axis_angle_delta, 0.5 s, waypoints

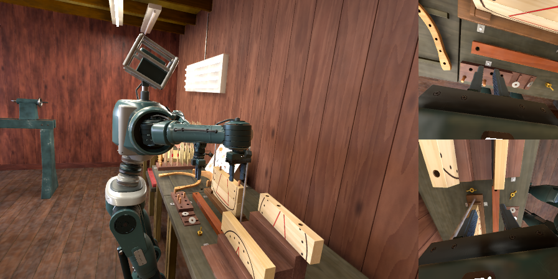R 426 -194 296, 1 -2 -100, -98 -19 -1, 50. L 367 182 160, 0 0 -100, 1 -100 0, 22. Base. Camera -55 -1059 653, 35 92 -19, 94 -34 8

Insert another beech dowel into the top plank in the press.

right position: 9.9 -10.9 0.6; rotation: 0.06 -0.01 -1.00 13.1
left position: -7.4 1.1 -7.9; rotation: -0.02 0.96 -0.29 0.1
